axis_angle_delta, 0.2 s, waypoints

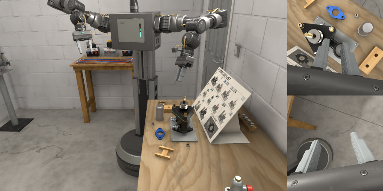R 509 -137 384, 28 33 -90, 77 -64 0, 56. L 546 463 269, 44 -17 -88, -74 -63 -25, 22. Base. Camera 1542 676 630, -84 -35 -41, -37 93 -3

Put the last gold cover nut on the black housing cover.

right position: 0.0 0.2 0.0; rotation: -0.20 0.97 -0.12 0.4
left position: -2.4 2.8 2.4; rotation: -0.48 -0.41 0.78 9.0; gripper: 2.6
base: 0.0 0.0 0.0
